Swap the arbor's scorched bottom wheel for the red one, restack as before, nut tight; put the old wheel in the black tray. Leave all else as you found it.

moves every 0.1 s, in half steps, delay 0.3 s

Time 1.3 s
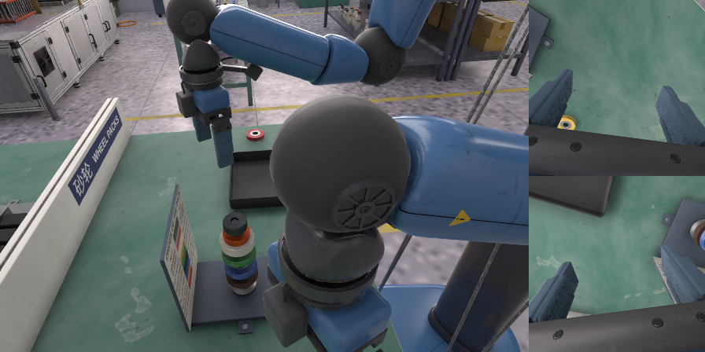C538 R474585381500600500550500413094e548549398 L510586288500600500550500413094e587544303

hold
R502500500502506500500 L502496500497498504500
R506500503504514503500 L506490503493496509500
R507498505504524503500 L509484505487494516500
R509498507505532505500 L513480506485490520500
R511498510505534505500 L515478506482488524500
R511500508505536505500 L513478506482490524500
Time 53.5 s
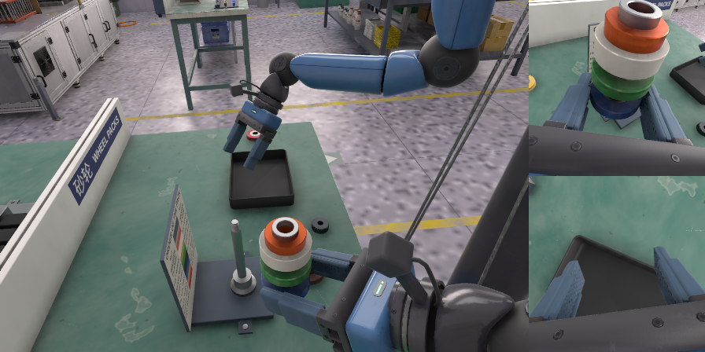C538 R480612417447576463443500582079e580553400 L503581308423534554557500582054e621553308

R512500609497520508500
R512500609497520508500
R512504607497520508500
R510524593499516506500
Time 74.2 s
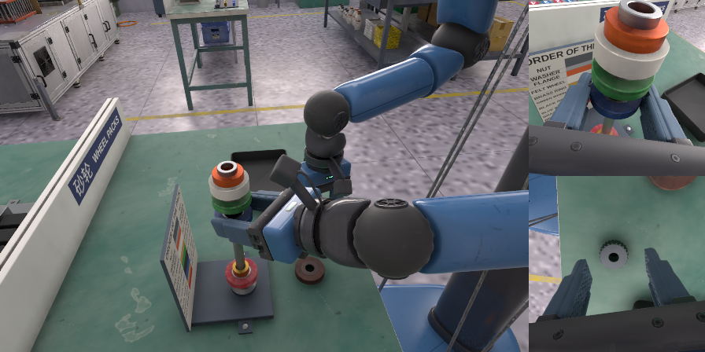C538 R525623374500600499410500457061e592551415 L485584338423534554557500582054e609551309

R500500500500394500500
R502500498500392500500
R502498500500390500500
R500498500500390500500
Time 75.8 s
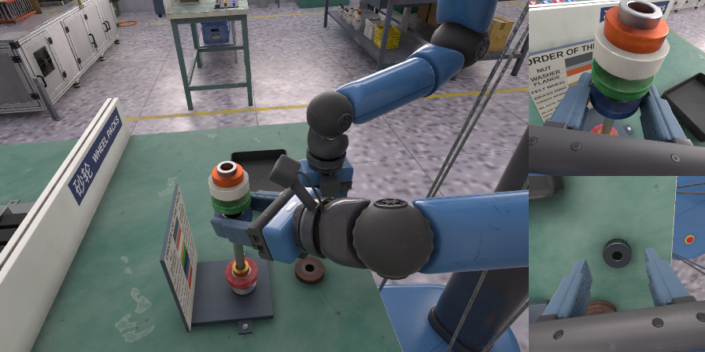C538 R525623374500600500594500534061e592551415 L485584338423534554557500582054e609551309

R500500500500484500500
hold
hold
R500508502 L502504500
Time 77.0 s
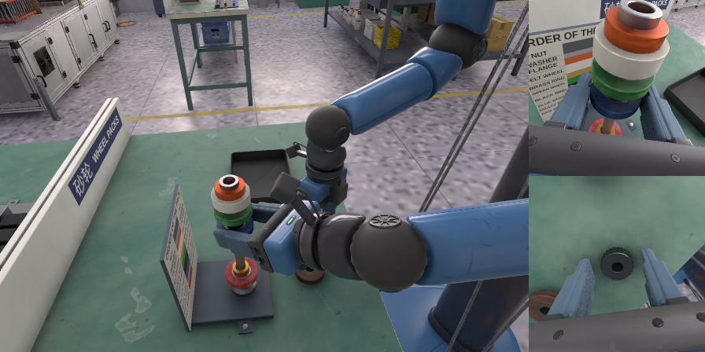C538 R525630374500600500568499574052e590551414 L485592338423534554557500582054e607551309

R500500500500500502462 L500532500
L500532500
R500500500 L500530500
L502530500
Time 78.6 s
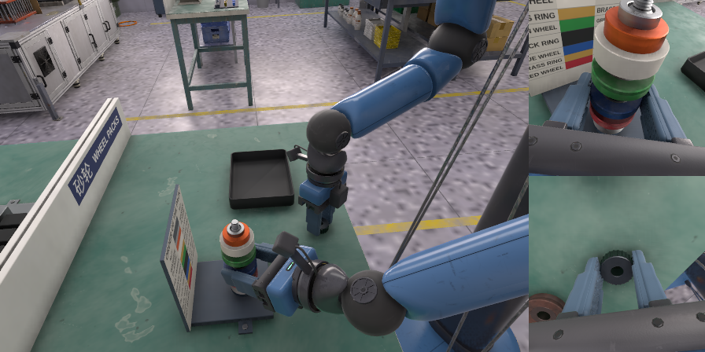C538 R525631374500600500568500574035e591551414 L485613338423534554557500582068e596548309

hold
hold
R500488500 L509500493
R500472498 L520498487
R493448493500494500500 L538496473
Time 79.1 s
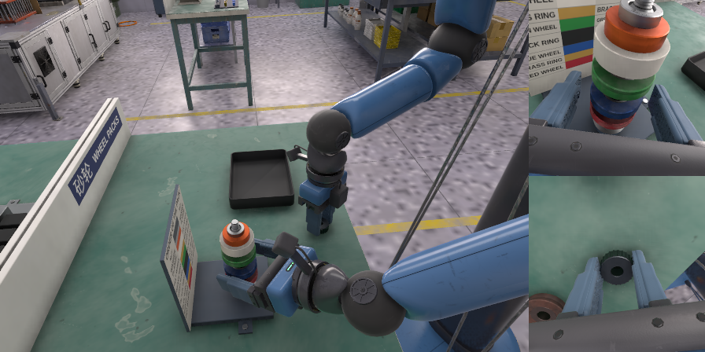C538 R525631374500600500568500574035e591551414 L485613338423534554557500582076e596548309

R486428488500484500500 L556494462500500500503
R477428478500474500500 L568488454
R472436471500468498500 L572480450500500500510
R468444469500464498500 L572470450
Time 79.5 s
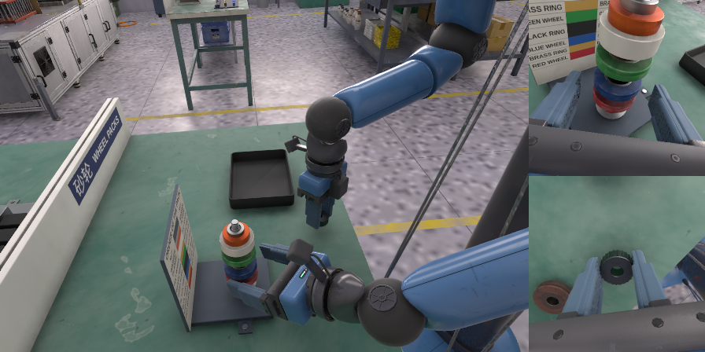C538 R523621372499600500564500577035e591551415 L493613332423535554557500582076e606551308

R466446469500464500500 L568462452500500500516
R466448469500464500500 L561460457
R466448469500464500500 L552464463
R466448469500464500500 L538474475
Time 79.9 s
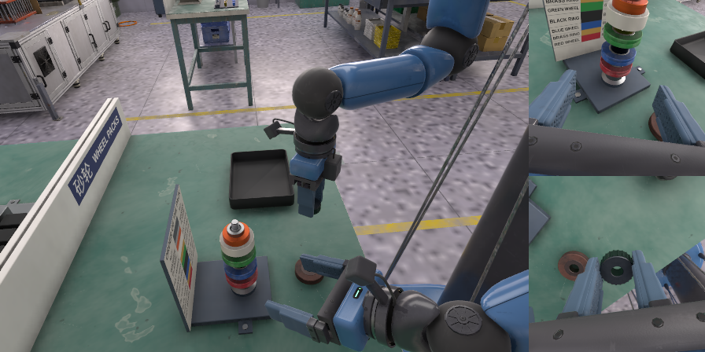C538 R517608366500600500541500591035e583552410 L509606321423535553557500582092e624553309

R466448469500464500500 L522486485
R464450468500464500500 L509494493
R463452466500464500500
R461460464500464500500
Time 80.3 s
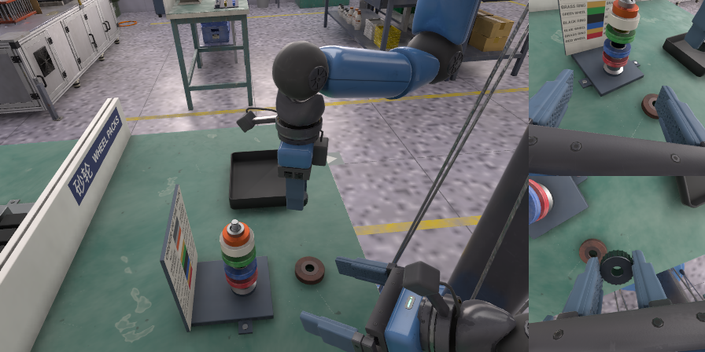C538 R509596359500600500514500599035e573553404 L518601316423535553557500582092e632553312

R459468461500464500500
R454476459500466500500 L500498500
R450482454498466500500
R449490452498464500500
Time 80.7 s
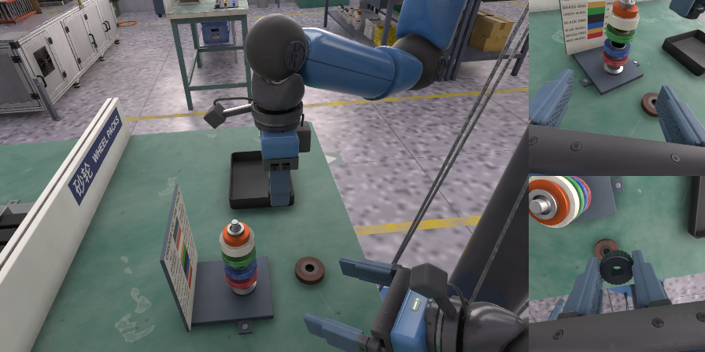C538 R501588351500600500487500599035e562552396 L518601315423535553557500582092e633553312

R449494452500466502500
R459496461500476502500
R475498476500484500500
R489498490
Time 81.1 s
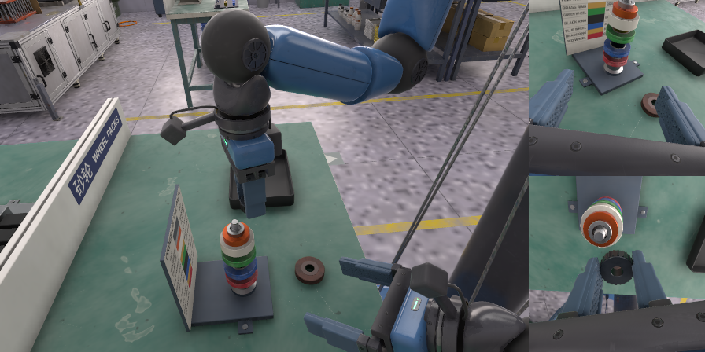C538 R489585340500600500461500592035e551549387 L518600315423535553557500582092e633553312

hold
hold
hold
R500504500
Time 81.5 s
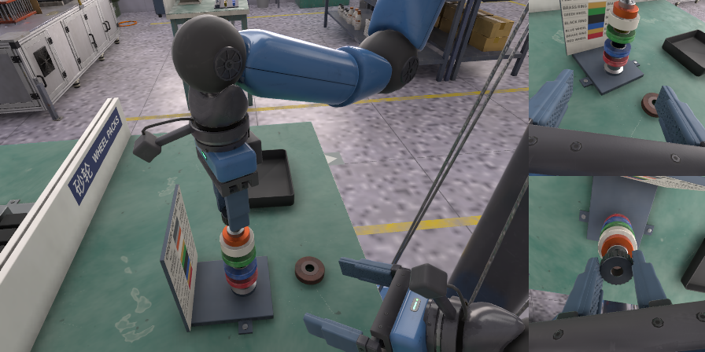C538 R486585337500600500454500589035e547547384 L518601315423535553557500582092e633553312

R498510500
R500512500
R500512500
R502512500
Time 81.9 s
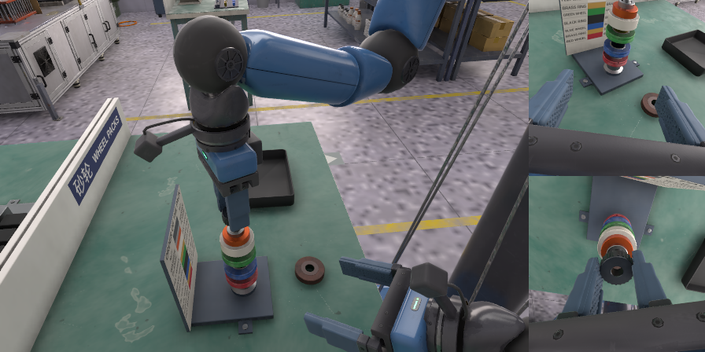C538 R486586337500600500455500589035e547547384 L518600315423535553557500582092e633553312

R502510500500504500500
R500506500500526500500
R500504500500556500500
R500504500500584500500
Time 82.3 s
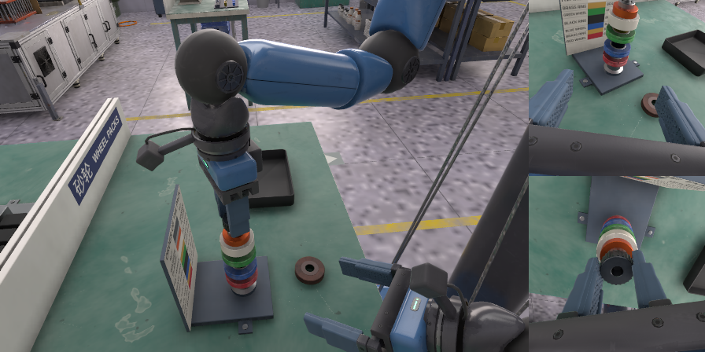C538 R486589337500600500456500590035e548547384 L518600315423535553557500582092e633553312

R502504500500602500500
R502504500500608500500
R502504498500610500500
R500504498500612500500
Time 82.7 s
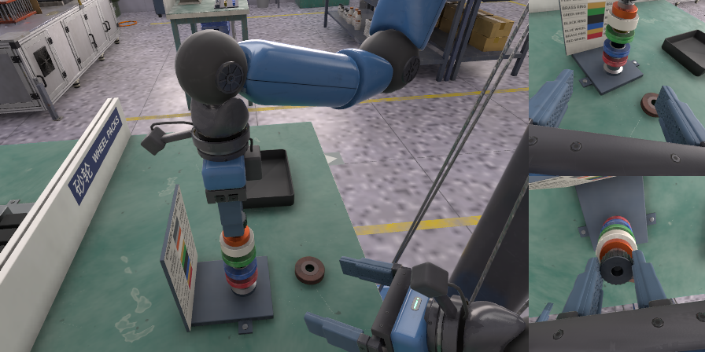C538 R486589337500600500512500599035e548547384 L518600315423535554557500582092e633553312

R500504498500610500500
R500504498500610500500
R500504498500612500500
R500504498500612500500
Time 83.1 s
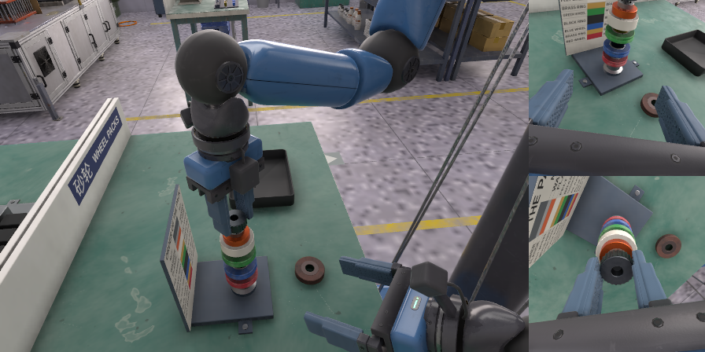C538 R486589338500600500581500558035e548547384 L518600315423535553557500582092e633553312

R500504498500610500500
R500504498500610500500
R500504498500612500500
R498504498500612500500
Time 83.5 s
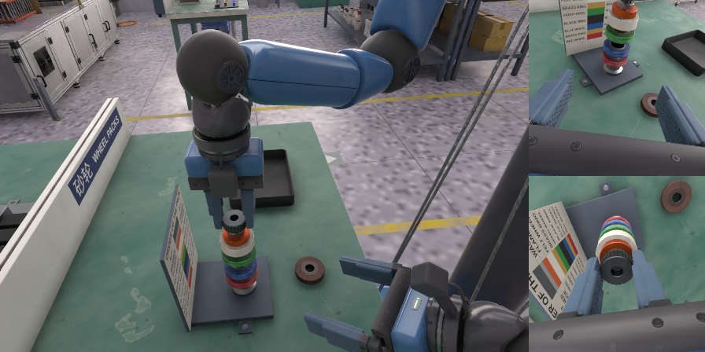C538 R486589338500600500598500479035e548547384 L518600315423535553557500582092e633553312

R498504498500610500500
R498504498500610500500
R498504498500612500500
R498504498500612500500
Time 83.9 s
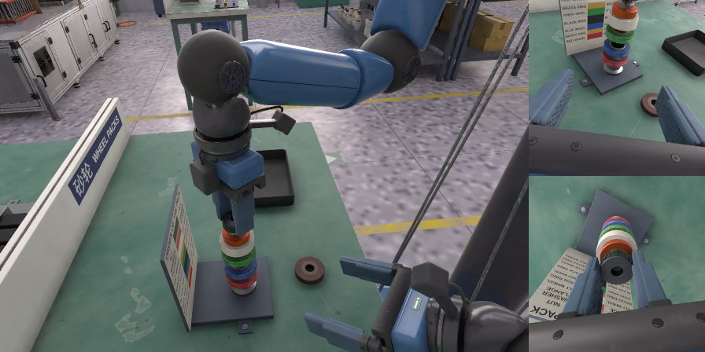C538 R486589337500600500550500414035e548547385 L518600315423535553557500582092e633553312

R498504498500612500500
R498504498500610500500
R498504500500610500500
R498504500500612500500
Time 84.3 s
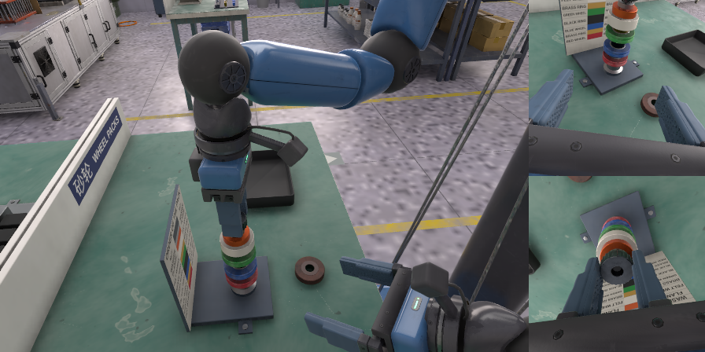C538 R486589337500600500469500405035e548547385 L518600315423535553557500582092e633553312

R498504500500612500500
R498504500500610500500
R498504500500610500500
R498504500500612500500
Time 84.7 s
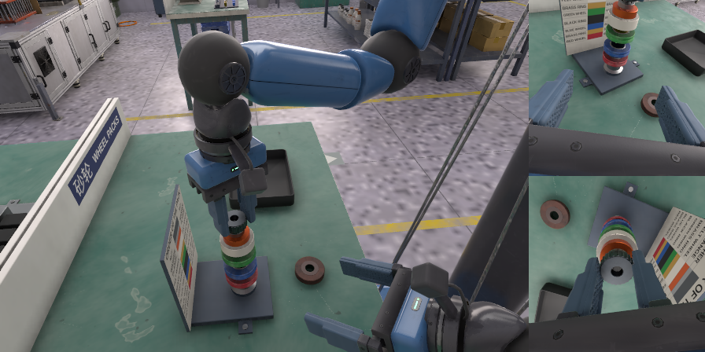C538 R486589337500600500409500459035e548547384 L518600315423535553557500582092e633553312

R500504500500608500500
R500504500500594500500
R500504500500574500500
R500504500500542500500
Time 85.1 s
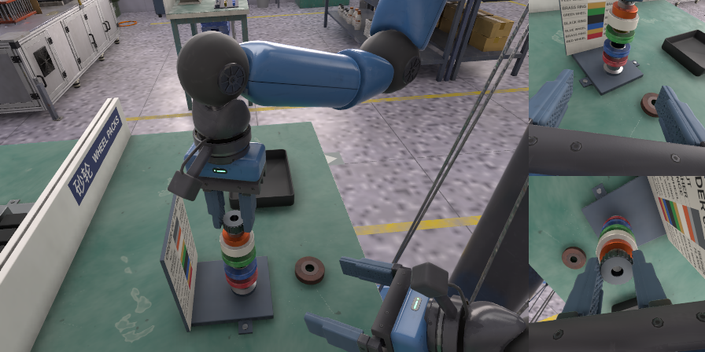C538 R486589337500600500408500539035e548547384 L518600315423535553557500582092e633553312

hold
hold
R502502500500500500510
R502500500500496500500
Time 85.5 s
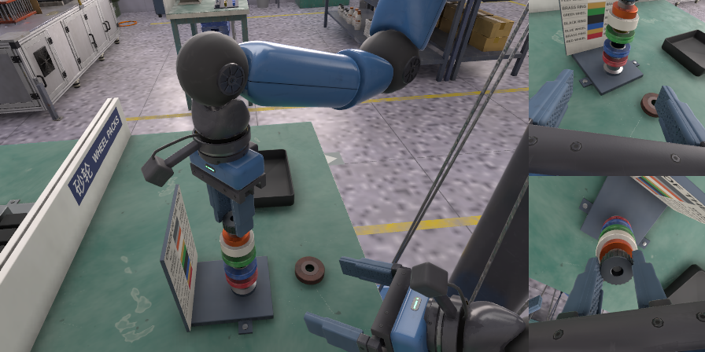C538 R486589337500600500426500568035e548547384 L518600315423535553557500582092e633553312

R502500500500472500500
R502500500500444500500
R500500500500418500500
R500500500500400500500
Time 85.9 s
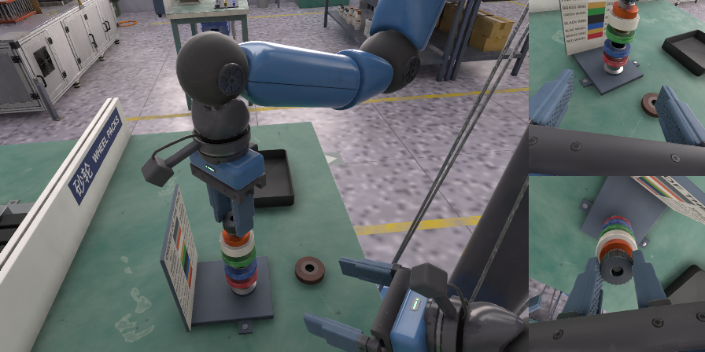C538 R486589337500600500421500561044e548547384 L518601315423535553557500582092e633553312

R500498502500392500500
R500500502500390500500
R500500500500390500500
R500500500500390498500
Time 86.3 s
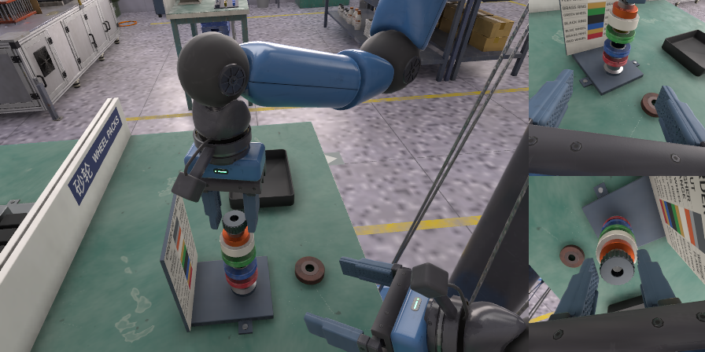C538 R486589337500600500400500494045e548547384 L518600315423535553557500582092e633553312

R500498500500390500500
R500500500500390500500
R502500500500390500500
R502500500500390500500
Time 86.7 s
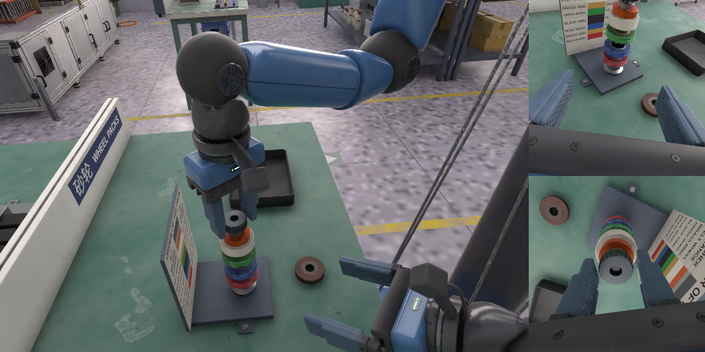C538 R486589337500600500438500422045e548547384 L518600315423535554557500582092e633553312

R500500500500390500500
R500500500500392500500
R500498500500390500500
R500498500500390500500
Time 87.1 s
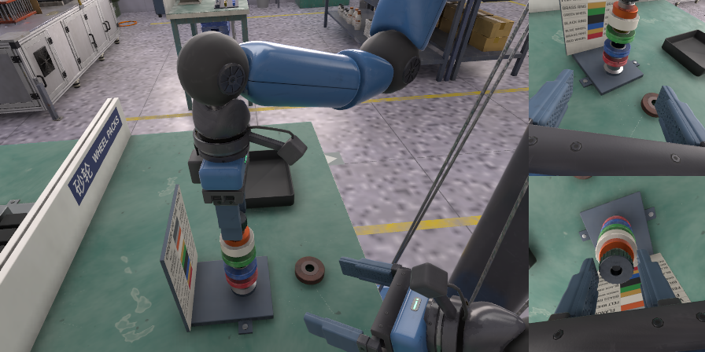C538 R486589337500600500516500401045e548547385 L518600315423535553557500582092e633553312

R500500500500390500500
R500500500500390500500
R500500500500390500500
R500500500500392500500
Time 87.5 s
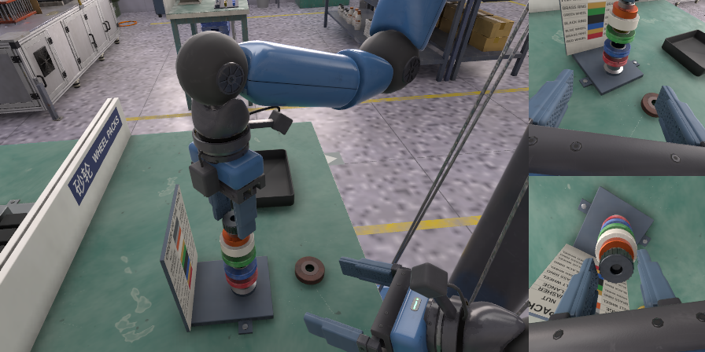C538 R486589337500600500584500445045e548547384 L518600315423535553557500582092e633553312

R500498500500390502500
R500498500500390502500
R502500500500390500500
R502500500500390500500
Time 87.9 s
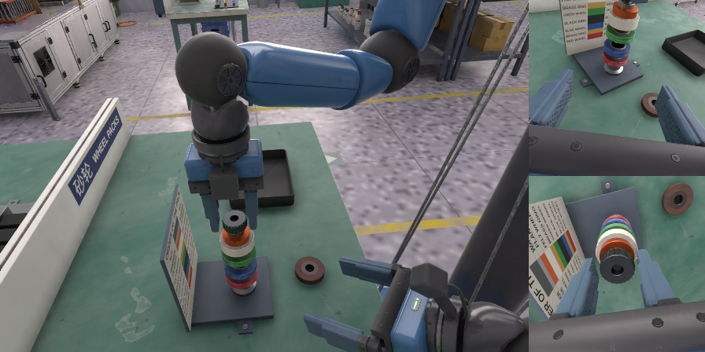C538 R486589337500600500597500525045e548547384 L518600315423535554557500582092e633553312

R500500500500390500500
R500500500500390500500
R500500500500392500500
R500498500500394500500
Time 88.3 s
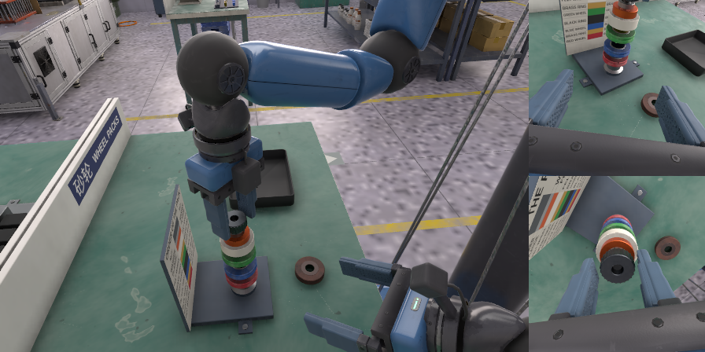C538 R486589337500600500546500589045e548547384 L518600315423535553557500582092e633553312

R500498500500408500500
R500500500500428502500
R500500500500460502500
R500500502500488500500
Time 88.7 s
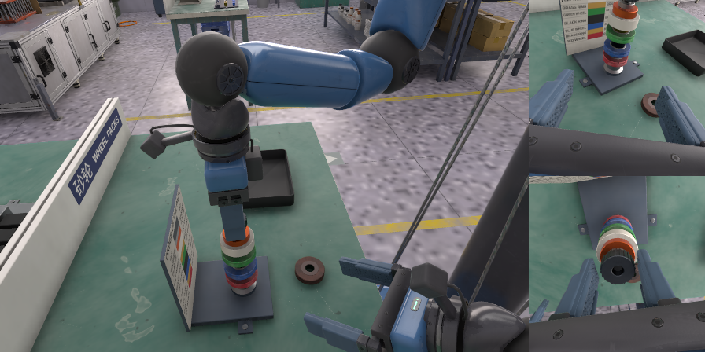C538 R486589337500600500471500596045e548547384 L518600315423535553557500582092e633553312

hold
R500500500500500500460
R500498500500500500460
R502498500500500500460
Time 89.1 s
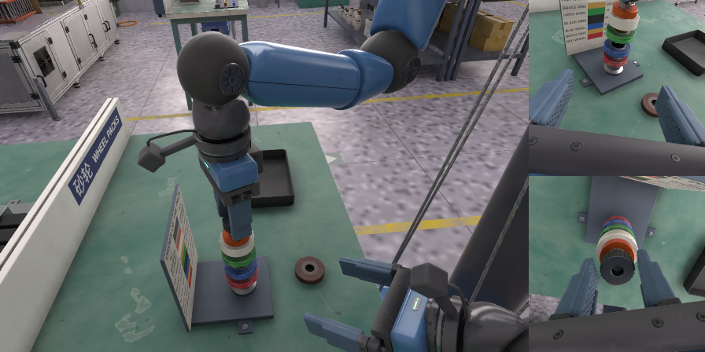C538 R486589337500600500454500589045e548547384 L518600315423535553557500582092e633553312

R502500500500500500463
R502500500500504500500
R502500500500528500500
R502500500500558500500
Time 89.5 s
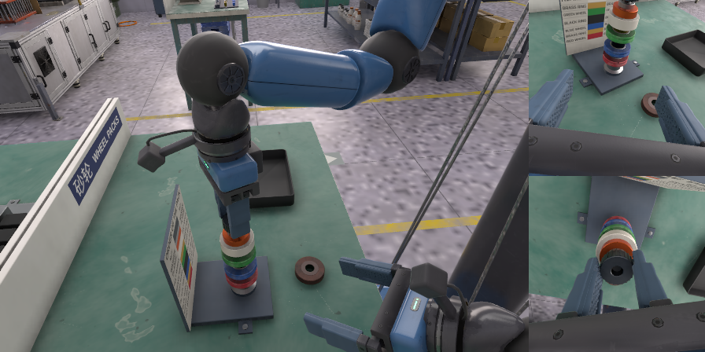C538 R486589337500600500454500589035e548547384 L518600315423535554557500582092e633553312

R502500500500584500500
R502500500500600500500
R502500498500608500500
R502500498500610500500
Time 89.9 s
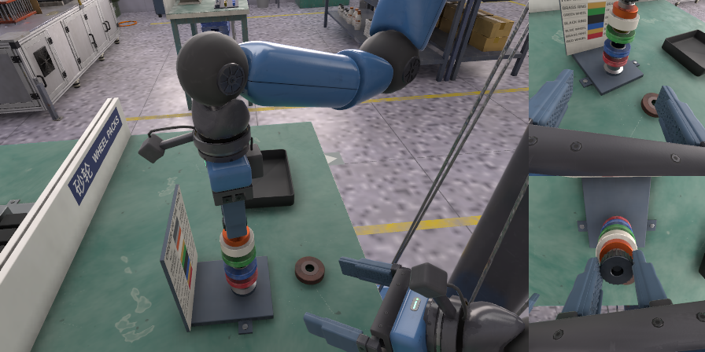C538 R486589337500600500492500600035e548547384 L518600315423535554557500582092e633553312

R500500498500610500500
R500500498500610500500
R500500498500610500500
R500500498500608500500
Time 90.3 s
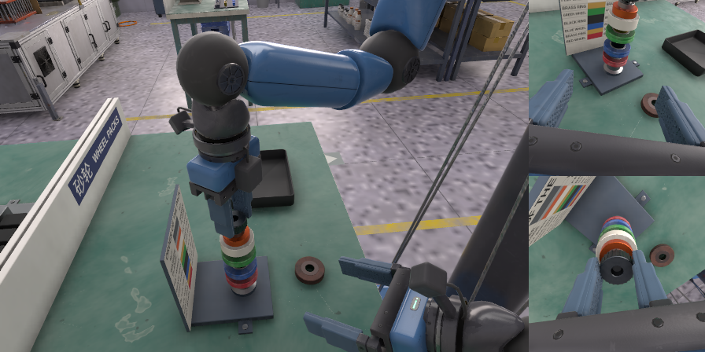C538 R486589337500600500568500573035e548547384 L518600315423535553557500582092e633553312

R500500498500608500500
R500500498500610500500
R501500496500610500500
R499500496500610500500
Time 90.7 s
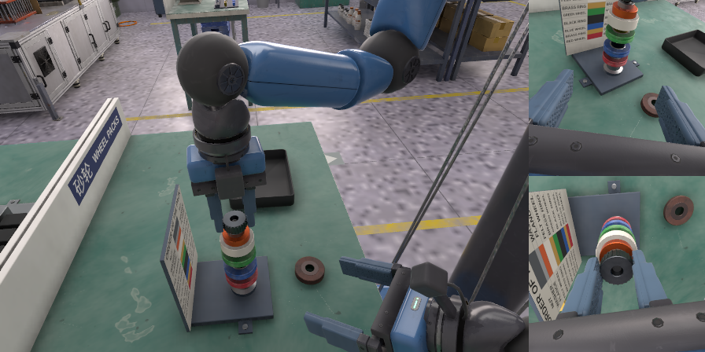C538 R486589338500600500600500499035e548547384 L518600315423535553557500582092e633553312

R498500498500610500500
R498500498500610502500
R498500498500610502500
R498500498500610502500
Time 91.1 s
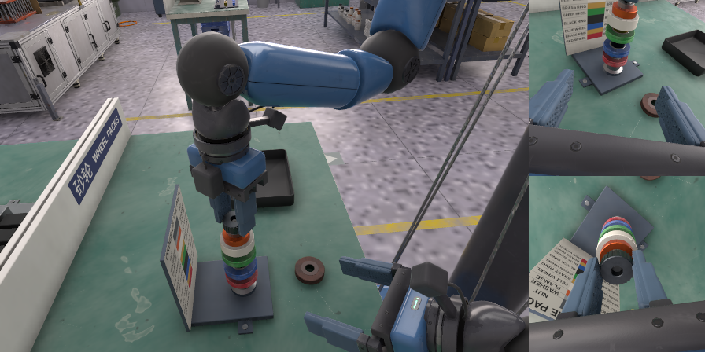C538 R486589337501600500566500425035e548547384 L518600315423535553557500582092e633553312

R498500498500610502500
R498500498500610500500
R498500500500610500500
R498500500500610500500
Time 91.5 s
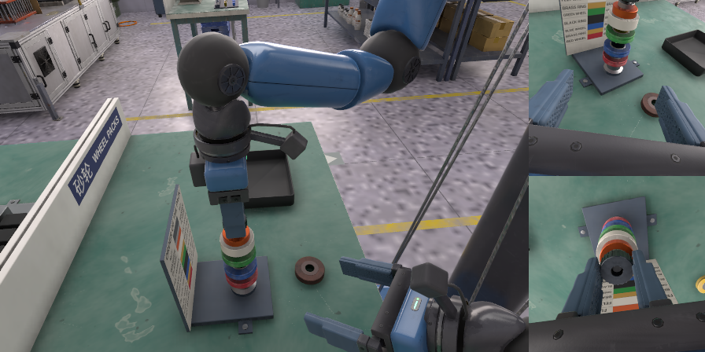C538 R486589337500600500489500401035e548547384 L518600315423535553557500582092e633553312

R498500500500610500500
R498500500500610500500
R498500500500610500500 L500500500
R498500500500610500500
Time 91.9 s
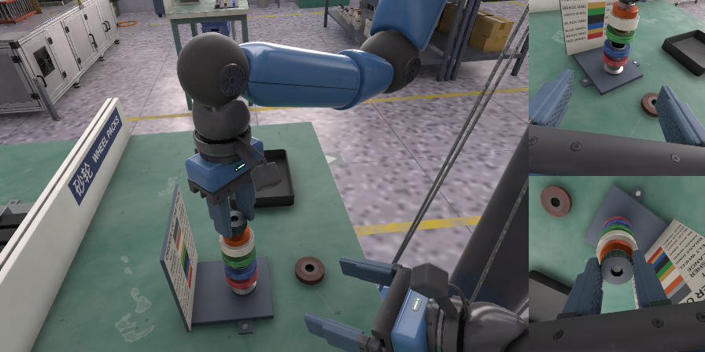C538 R486589337500600500419500441035e548547385 L518600315423535553557500582092e633553312

R500500500500610500500
R500500500500606500500
R500500500500590500500
R500500500500572500510
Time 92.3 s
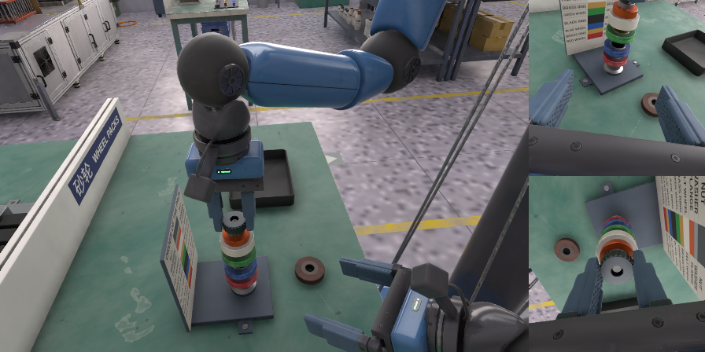C538 R486590337500600500402500521035e548547385 L518600315423535553557500582092e633553312

R500500500500542500500
hold
hold
hold
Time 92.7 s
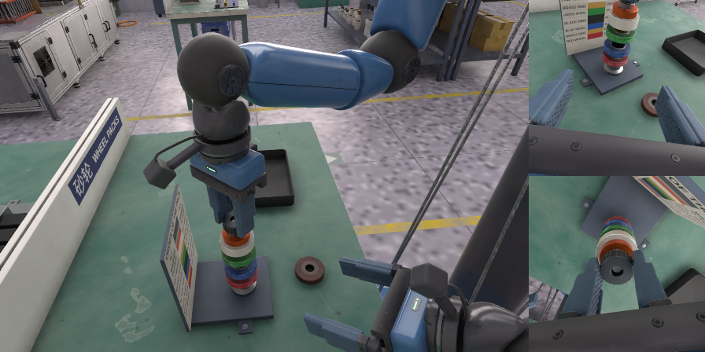C538 R486590337500600500426500568035e548547385 L518600315423535553557500582092e633553312

hold
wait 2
R500500500500472500500
R500500500500440500500
R500498500500416500500
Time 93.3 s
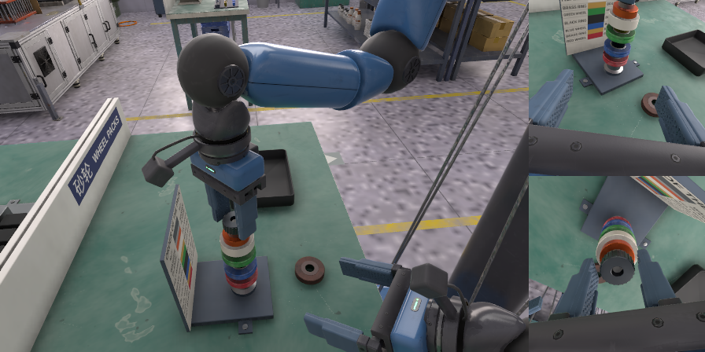C538 R486590337500600500427500568045e548547385 L518601315423535553557500582092e633553312

R500498500500400500500
R500500500500392500500
R502500500500390500500
R502498500500390500500
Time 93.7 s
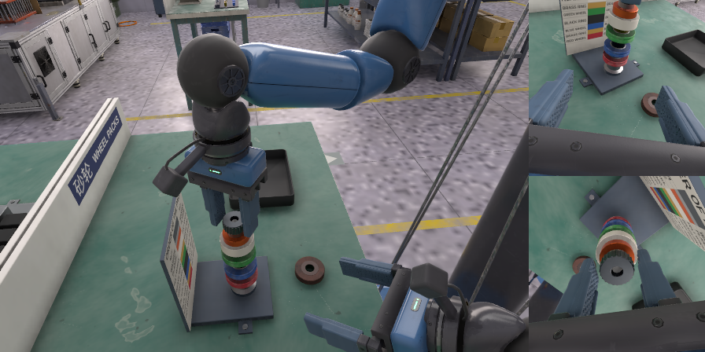C538 R486590337500600500403500525045e548547384 L518601315423535553557500582092e633553312

R500500500500390500500
R500500500500390500500
R500500502500390500500
R500498500500390500500
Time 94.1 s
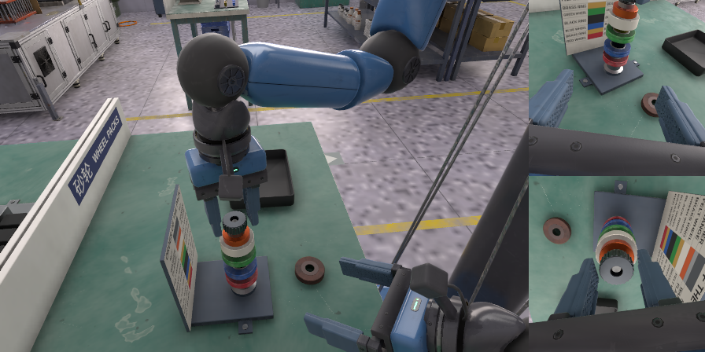C538 R486590337500600500416500445045e548547384 L518601315423535553557500582092e633553312

R500500500500390500500
R500500500500390500500
R500500500500390500500
R500498500500392500500
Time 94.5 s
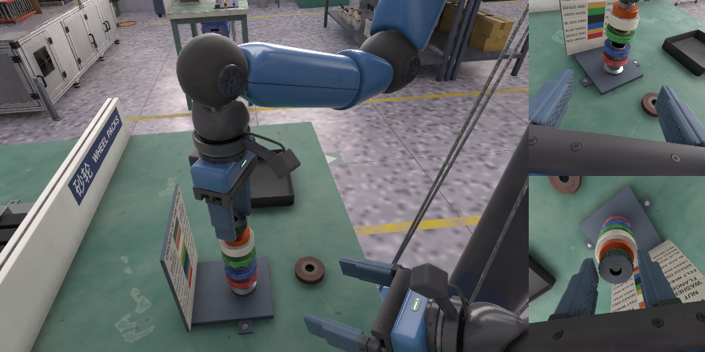C538 R486590337500600500485500401045e548547384 L518601315423535553557500582092e633553312

R500498500500392500500
R500500500500390500500
R502500500500390500500
R502500500500390502500
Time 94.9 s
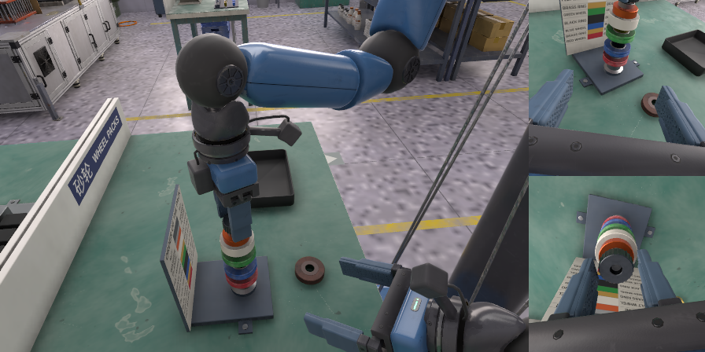C538 R486590337500600500563500422045e548547384 L518601315423535553557500582092e633553312

R500500500500390502500
R500498500500390500500
R500498500500390500500
R500500500500390500500
